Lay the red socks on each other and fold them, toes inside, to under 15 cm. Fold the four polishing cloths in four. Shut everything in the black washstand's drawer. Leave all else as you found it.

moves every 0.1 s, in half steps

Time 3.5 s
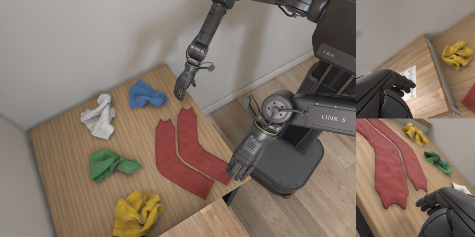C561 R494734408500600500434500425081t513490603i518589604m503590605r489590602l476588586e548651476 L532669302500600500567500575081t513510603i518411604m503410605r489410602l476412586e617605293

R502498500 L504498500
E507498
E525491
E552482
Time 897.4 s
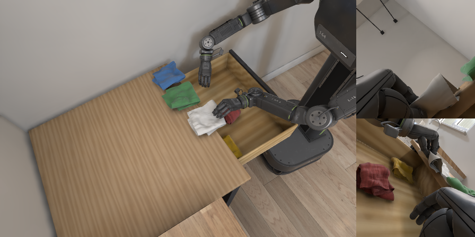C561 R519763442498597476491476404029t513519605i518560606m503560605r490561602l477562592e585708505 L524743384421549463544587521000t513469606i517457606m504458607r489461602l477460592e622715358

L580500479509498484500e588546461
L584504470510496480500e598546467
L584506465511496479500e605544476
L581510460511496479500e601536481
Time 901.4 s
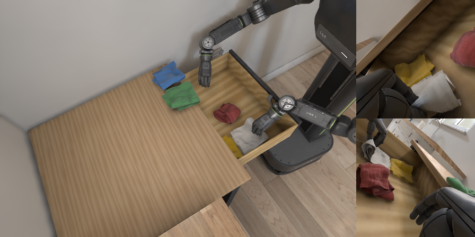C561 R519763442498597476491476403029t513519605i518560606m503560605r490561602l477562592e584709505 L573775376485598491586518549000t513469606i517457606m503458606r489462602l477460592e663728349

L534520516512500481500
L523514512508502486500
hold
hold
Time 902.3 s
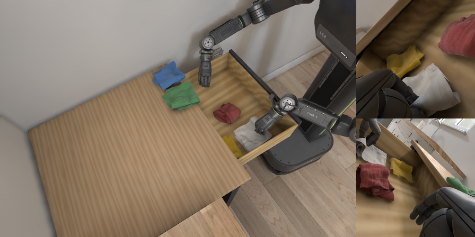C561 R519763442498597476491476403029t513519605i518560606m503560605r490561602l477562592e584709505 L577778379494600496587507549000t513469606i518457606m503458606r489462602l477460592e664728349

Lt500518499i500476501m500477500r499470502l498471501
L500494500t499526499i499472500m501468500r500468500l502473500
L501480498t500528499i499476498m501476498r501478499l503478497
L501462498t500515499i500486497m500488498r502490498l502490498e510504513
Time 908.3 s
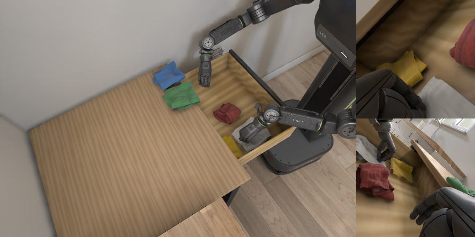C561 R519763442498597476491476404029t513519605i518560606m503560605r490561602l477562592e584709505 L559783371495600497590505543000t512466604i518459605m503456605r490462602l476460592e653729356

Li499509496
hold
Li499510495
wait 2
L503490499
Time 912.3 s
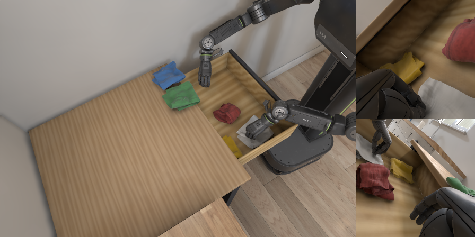C561 R519763442498597476491476403029t513519605i518560606m503560605r490561602l477562592e584709505 L567779373495600498593506537000t513464604i518458605m504456606r490462602l476460592e661729353

L524512505
L516512502
hold
L504504500
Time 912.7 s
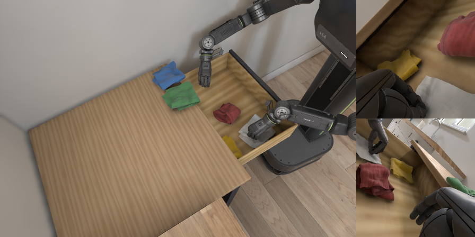C561 R519763442498597476490476403029t513519605i518560606m503560605r490561602l477562592e584709505 L570781374495600498593506537000t513464604i518458605m504456606r490462602l476460592e663729353

hold
hold
hold
L504486502
L506472502
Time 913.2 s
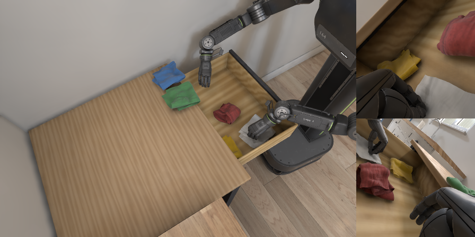C561 R519763442498597476491476403029t513519605i518560606m503560605r490561602l477562592e584709505 L570781374495600498593505537000t513464604i518458605m504456606r490462602l476460592e663729354

L506460502e500496489
L506458502
L506468502
L504482502
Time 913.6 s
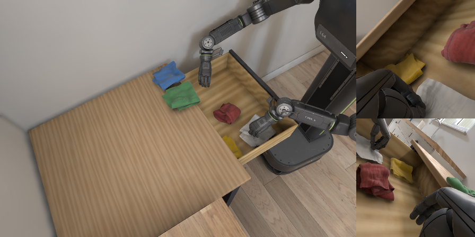C561 R519763442498597476491476403029t513519605i518560606m503560605r490561602l477562592e584709505 L570775375495600498593506537000t513464604i518458605m504456606r490462602l476460592e664729352

hold
hold
hold
L506510502
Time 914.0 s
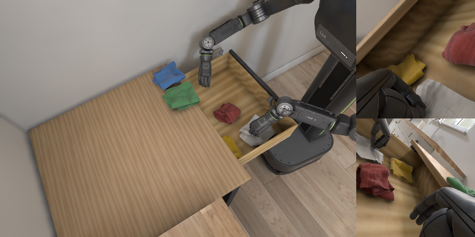C561 R519763442498597476491476403029t513519605i518560606m503560605r490561602l477562592e584709505 L570774375495600498593505537000t513464604i518458605m504456606r490462602l476460592e664729352

L510520506
L516528509
L516530509
L513524505t501488494i499506497m500503497r499496501l499497500
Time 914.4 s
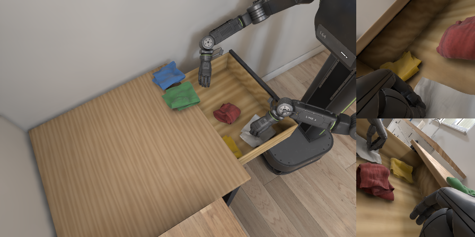C561 R519763442498597476491476403029t513519605i518560606m503560605r490561602l477562592e584709505 L572778376495600498593505537000t513464604i518458605m504456606r490462602l476460592e665729353

Lt500501499i500495500m500496499r500490501l500490500
Lt499510500i500489501m500491499r500487501l500484501
Lt499512501i501489501m500491500r500491500l501487500
Li500493500r500493499l501494499
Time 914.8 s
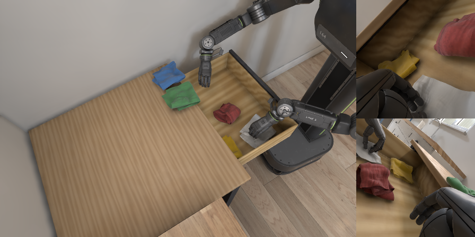C561 R519763442498597476490476403029t513519605i518560606m503560605r490561602l477562592e584709505 L573779376495600498593505537012t512472604i518448606m504448605r489450603l476446592e666729354

L502498501t500505501r500496499l501498499
Lr500497500
hold
Ll500499500
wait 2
R499494491503514499500t500498500i500501500m500501500r500501500l500502500 L501486498499504502500i500499500r500499500l500499500
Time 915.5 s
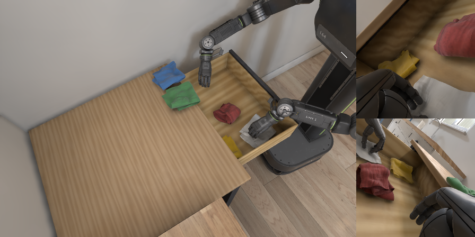C561 R519763442498597476490476404029t513519605i518560606m503560605r490561602l477562592e584709505 L573779377495600498593505537017t512476605i517447605m503446605r489446602l477444592e666729354

R498490484504526500500 L501474498498506504500t500501500i500498500m500499500r500498500
R496488479507536499500t500497500i500503500m500503500r500503500l500503500 L502464496500508504500l500499500
R495486476507540499500t500499500i500501500m500501500r500501500l500501500 L503460497500508504500t500502500m500498500l500498500
R493484475505542498500t500497500i500503500m500503500r500503500l500502500 L503458497500510504500
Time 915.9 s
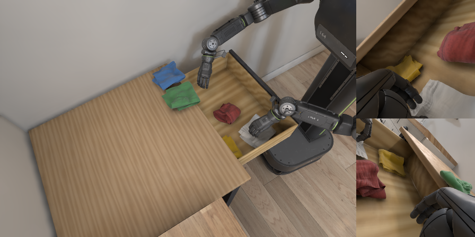C561 R518762439495598480472480406034t513516605i518562606m503563605r490563602l476565592e586708507 L573774376493600498594508533020t512477605i517445605m503445605r489444602l477443592e666729352

R494482474504544500500t500499500i500501500m500501500r500501500 L501458498498510506500i500499500r500499500l500498500
R494482474504544500500t500497500i500503500m500503500r500503500l500503500 L501458498498510506500m500499500
R494484474504542500500t500499500i500501500m500501500r500501500l500501500 L501458498498510506500t500501500i500498500m500499500r500498500l500499500
R495484476502542501500t500497500i500503500m500502500r500503500l500502500 L502456496500516506500m500499500l500499500e499488465
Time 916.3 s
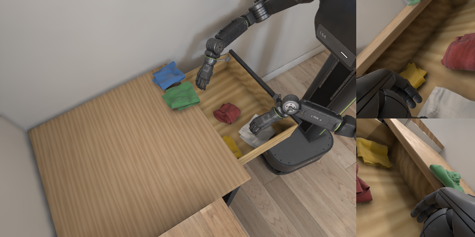C561 R516759435491599485451483415038t512514605i518565606m503565605r490565602l476567592e587709508 L572767376490599497596511527022t512478605i517443605m503443605r489443602l477441592e667728349

R494484478499540502500t500498500i500501500r500501500 L501456492499524508500t500502500i500498500m500498500r500498500l500498500
R492484477497540503500t500497500i500502500m500502500r500502500l500502500 L500456489501530509500
R491484479496538505500 L501456487501532509500t501502500i500498500m500498500r500498500l500498500
R491486479496538505500i500502500m500502500r500502500l501502499 L498454488500532511500i500499500
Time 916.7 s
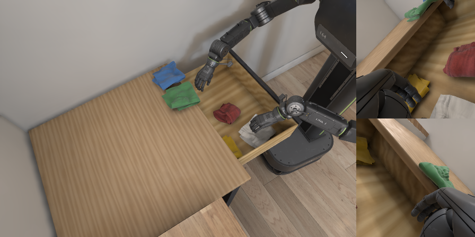C561 R515757432487598486434481427043t512511605i518567606m503567605r490567602l476569592e590712505 L572760374485599499598515512026t512480605i517441605m503441605r489441602l477439592e667725341

R491486481496538505500t500498500i500502500m500502500r500502500 L500454489500532511500t500502500i500499500m500499500
R492486482496538505500r500502500l500502500 L500454489500532511500i500499500m500499500l500499500
R492486484498538506500t500498500i500502500m500502500r500502500l500502500 L501454487500534511500t500502500i500498500m500498500r500499500l500498500
R492484482498538506500 L501456487500534511500m500499500
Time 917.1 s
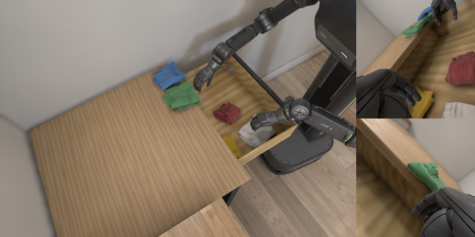C561 R513755429482598487421478443046t512510605i518569606m503569605r490569602l477571592e594718498 L572753373479598502598521494029t513481605i517440605m503440605r489440602l477438592e668720332

R492486482498538506500t500498500i500502500m500502500r500502500l500501500 L499456487500534511500i500499500l500499500
R494482484495534513500l500501500 L498462488502534510500
R497482486492530518500i500502500m500502500r500502500l500502500 L498464488502534510500
R500482489490526524500r500501500 L498470488503534508500
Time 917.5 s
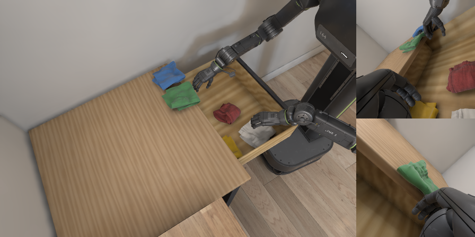C561 R511753426474596488413471459050t512508605i518571606m503571605r489571602l477573592e599724490 L571747371475597506594526476030t513482605i517439605m503439605r489439602l477437592e667713323

R500482489489524526500t500498500r500501500 L500470489503534508500
R500480489491522527500r500501500 L501472487505534509500
R500480489491522527500i500501500m500501500r500502500l500501500 L499472487505534509500
R500482489491522527500e546520452 L499472487505534509500
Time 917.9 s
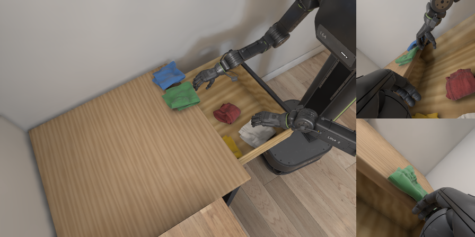C561 R511750424459590487414457472052t512507605i518572606m503572605r489573602l477574592e607728483 L571743369472595513586531460030t513482605i517439605m503439605r489439602l477437592e665705314

R500482489491520527500r500501500e538514460 L499472487505532509500
R501488492494514519500e525508471 L499478491503524508500
Re513504484
R503496499498504506500
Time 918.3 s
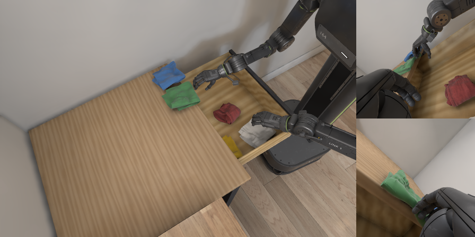C561 R510748423449585488417448480053t512507605i518572606m503572605r489573602l477575592e612730478 L570740368471594518579535450030t513482605i517439605m503439605r489439602l477437592e663697309

hold
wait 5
L501500503
hold
hold
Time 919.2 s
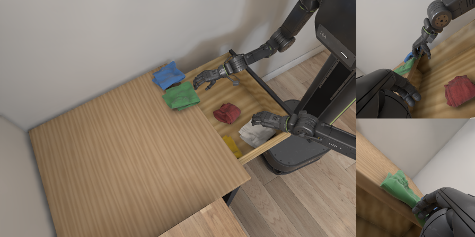C561 R510748423449585488417447480053t512507605i518572606m503572605r489573602l477575592e613730477 L570740368471594519579535450030t513482605i517439605m503439605r489439602l477437592e663697308

R501494498497500512500e503500503 L501498503
R500490496495500524500t501505500i500498500m500498500r500499500e512502503
R500486494493498532500t501500500i500500499m500499500e521504496
R504486491492498536500t501506500i500497500m500498500l500499500e530506484
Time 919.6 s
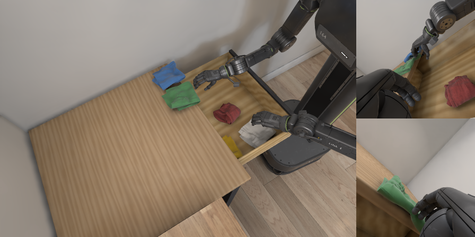C561 R510746422439578486424437482050t513509605i518571605m503571605r489573602l477575592e614730477 L570740368471594519579535450030t513482605i517439605m503439605r489439602l477437592e663697308

R504484491491498537500t500498500i500501500m500501500e536508470
R502486490489496537500e540508451
R488492486492496529500e523504445
R474496485495496522500e500500442
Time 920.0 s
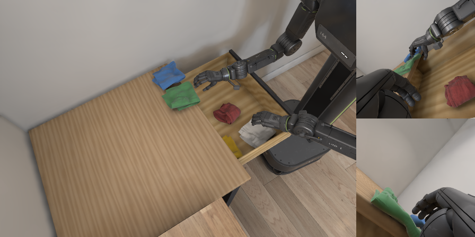C561 R508743420426564481437424484052t513507605i518572606m503572605r489572602l477574592e620731472 L570740368471594519579535450030t513482605i517439605m503439605r489439602l477437592e663697308

R462500482496498516500e481496447
R458500482497498512500e465494464
R456500482497498512500
R458498482497498512500
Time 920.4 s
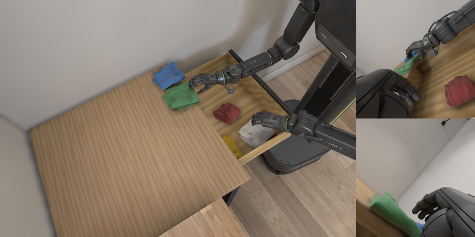C561 R501744417422559480443419485052t513507605i518572606m503572605r489572602l477574592e615731465 L570740368471594519579535450030t513482605i517439605m503439605r489439602l477437592e663697308

R468496489
R483496495498498506500
hold
hold
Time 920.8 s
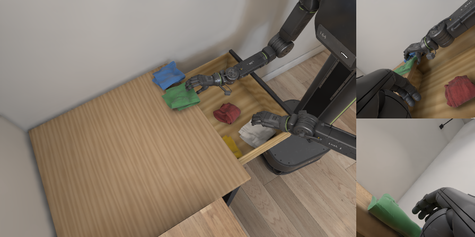C561 R498743416420556478446417485052t513507605i518572606m503572605r489572602l477574592e609729468 L570740368471594519579535450030t513482605i517439605m503439605r489439602l477437592e663697308

hold
hold
R497500501
Rt500501500i500498500m500497500r500497500l500497500
R498500499t500503500i500496500m500495500r500495500l500495500
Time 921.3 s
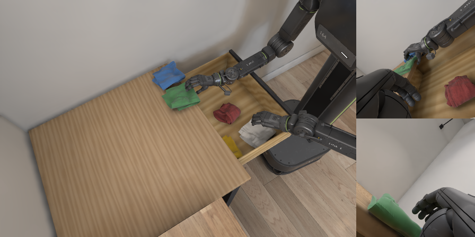C561 R498743416420556478446417485052t513507605i518571606m503571605r489572602l477573592e608729468 L570740368471594519579535450030t513482605i517439605m503439605r489439602l477437592e663697308

Ri500496500r500495500l500495500
Rt500503500i500495500m500495500r500495500l500495500
Rt500503500i500495500m500495500r500495500l500495500
Rt500503500i500495500m500495500r500495500l500495500
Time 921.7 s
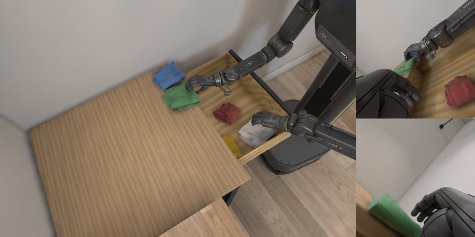C561 R498743415420556478446417485042t513510605i518566606m503565605r489566602l477566592e608729468 L570740368471594519579535450030t513482605i517439605m503439605r489439602l477437592e663697308

Rt500504500i500494500m500495500r500495500l500495500
Rt500504500i500494500m500495500r500495500l500495500
Rt500505500i500494500m500495500r500495500l500495500
Rt500505500i500494500m500495500r500495500l500495500
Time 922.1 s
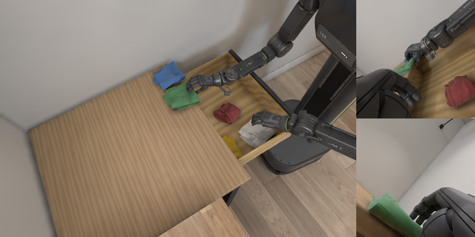C561 R498743415420556478446417485031t513515605i518559606m503559605r490559602l477560592e608729468 L570740368471594519579535450030t513482605i517439605m503439605r489439602l477437592e663697308

Rt500506500i500494500m500495500r500495500l500495500
Rt500506500i500494500m500495500r500495500l500495500
Rt500507500i500494500m500495500r500495500l500495500
Rt500506500i500494500m500495500r500495500l500495500
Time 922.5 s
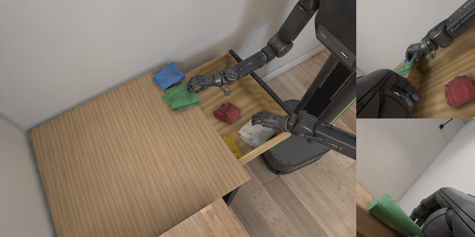C561 R498743415420556478446417485018t513522605i518552606m503553605r490553602l476554592e608729468 L570740368471594519579535450030t513482605i517439605m503439605r489439602l477437592e663697308

Rt500507500i500494500m500495500r500495500l500495500
Rt500507500i500493500m500495500r500495500l500495500
Rt500507500i500493500m500494500r500495500l501495500
Rt500507500i500493499m500494500r500495500l501495500
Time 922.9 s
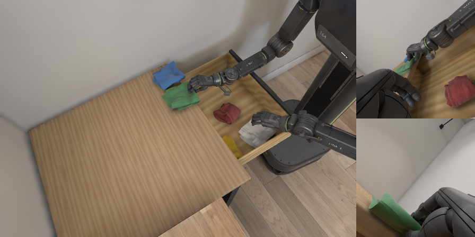C561 R498743415420556478446417485004t513529605i518545606m503547606r489547602l476548592e608729468 L570740368471594519579535450030t513482605i517439605m503439605r489439602l477437592e663697308

Rt500507500i500493498m500494500r500495500l500495500
Rt500509499m500494499r500494500l500495500
Rt500507498i499497499m501496499r500494500l500495500
Rt501522492i498489496m501494497
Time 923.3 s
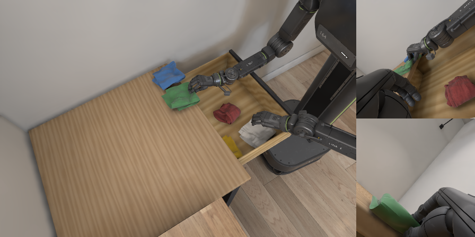C561 R498743415420556478446417485001t513529607i518543606m503543607r489541603l477542592e608729468 L570740368471594519579535450030t513482605i517439605m503439605r489439602l477437592e663697308

Rt504536483i497481491m501490494
Rt506544474i497476487m501487492
hold
R501498503
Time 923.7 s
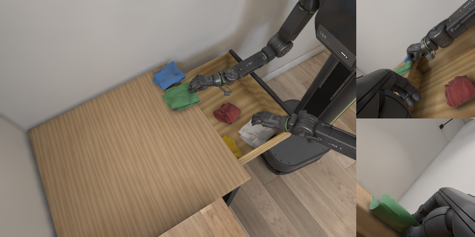C561 R498743415420556478446417485000t513531606i518543606m503544606r489539603l477540592e608729468 L570740368471594519579535450030t513482605i517439605m503439605r489439602l477437592e663697308

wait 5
R501498503
hold
hold
R521498511502500496500e520506510
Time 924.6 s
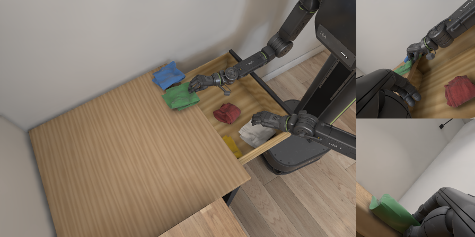C561 R498743416420556478446417485000t513531606i518543606m504544606r489539603l477540592e608729468 L570740368471594519579535450030t513482605i517439605m503439605r489439602l477437592e663697308

R544498520503500493500e542510518
R559498529502500490500e555510529
R565496531503500488500e554508542
R560500533504500486500
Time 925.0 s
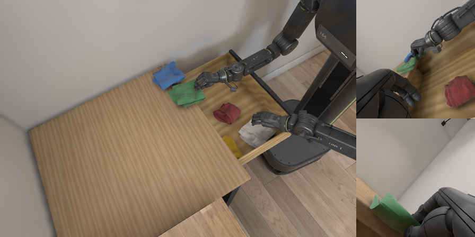C561 R506743420423561479441421484000t513531606i518543606m504544606r489539603l477540592e615731472 L570740368471594519579535450030t513482605i517439605m503439605r489439602l477437592e663697308

R555506534505500483500
R552510532506500481500
R549512533507500479500
R541516537504498480500
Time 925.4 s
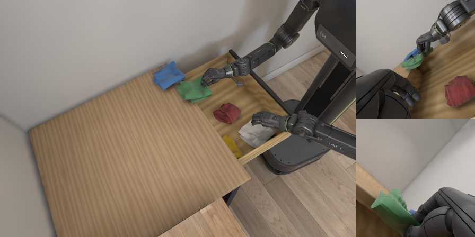C561 R514745425430569481434427482000t513531606i518543606m504544606r489539603l477540592e619730483 L570740368471594519579535450030t513482605i517439605m503439605r489439602l477437592e663697308

R531520539506496481500
R522522541505496483500
R515524543504496484500
R500524541504498486500
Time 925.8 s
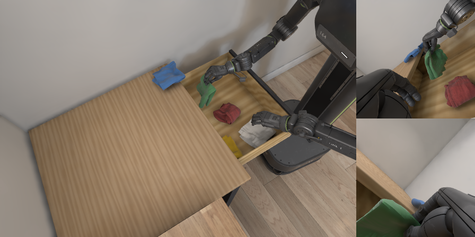C561 R518749431437576482428434479000t513531606i518543606m504544606r489539602l477540592e619728494 L570740368471594519579535450030t513482605i517439605m503439605r489439602l477437592e663697308

R488524538504500486500
R478524537504500486500
R474522532503500488500
R479516524
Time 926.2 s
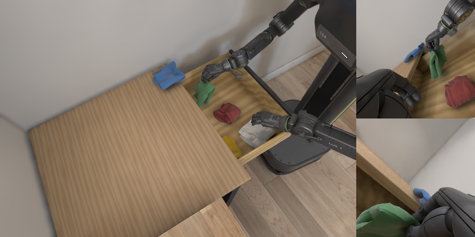C561 R515753437442580483423440478000t513531606i518543606m504544606r489539602l477540592e615725499 L570740368471594519579535450030t513482605i517439605m503439605r489439602l477437592e663697308

R489508515502500496500
R497502507
hold
hold
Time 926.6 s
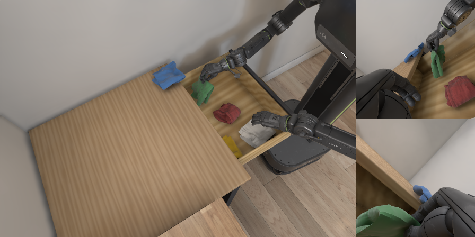C561 R514754438443581483423441477000t513531606i518543606m504544606r489539602l477540592e613724500 L570740368471594519579535450030t513482605i517439605m503439605r489439602l477437592e663697308

hold
hold
hold
hold
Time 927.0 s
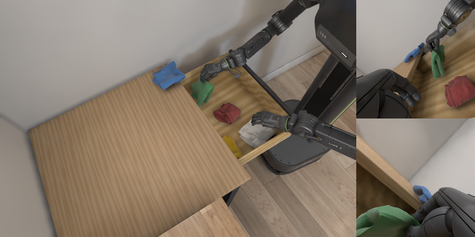C561 R514754438443581484423441477000t513531606i518543606m504544606r489539602l477540592e613724500 L570740368471594519579535450030t513482605i517439605m503439605r489439602l477437592e663697308

hold
hold
hold
hold
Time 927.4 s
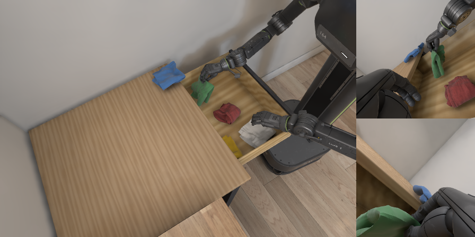C561 R514754438443581484423441477000t513531606i518543606m504544606r489539602l477540592e613724500 L570740368471594519579535450030t513482605i517439605m503439605r489439602l477437592e663697308

hold
hold
hold
hold
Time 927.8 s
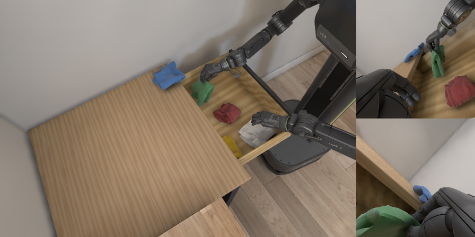C561 R514754438443581484423441477000t513531606i518543606m504544606r489539602l477540592e613724500 L570740368471594519579535450030t513482605i517439605m503439605r489439602l477437592e663697308

R504512502502500496500
R503524503503498493500
R505534504503498488500
R507538505504496486500
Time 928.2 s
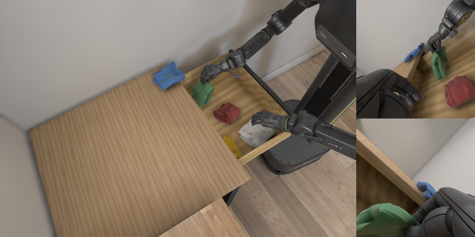C561 R514758438447583484420444476000t513531606i518543606m504544606r489539602l477540592e612724500 L570740368471594519579535450030t513482605i517439605m503439605r489439602l477437592e663697308

R519542512505496483500
R532542517507496477500e484478534
R543544522509498473500e482474542
R547544524510498470500e482472542
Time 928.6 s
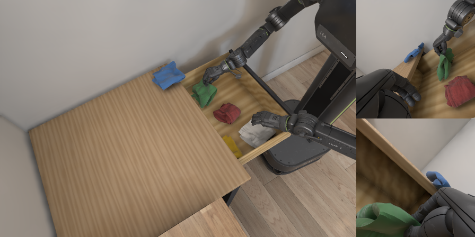C561 R519765441457589486415455473000t513531606i518543606m504544606r489539602l477540592e610721505 L570740368471594519579535450030t513482605i517439605m503439605r489439602l477437592e663697308

R547544524510498470500e482472538
R547542524510496470500e483472536
R547538524510496470500
R547536524510496470500
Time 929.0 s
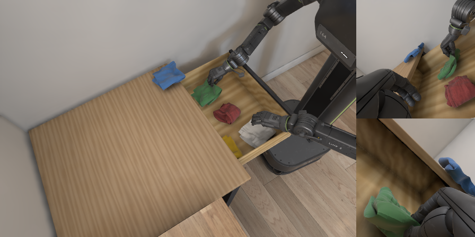C561 R527772445473596491409471469000t513531606i518543606m504544606r489539602l477540592e608717511 L570740368471594519579535450030t513482605i517439605m503439605r489439602l477437592e663697308

R541532521509498473500
R535528519508498475500
R532524517507500479500
R531522515506500481500
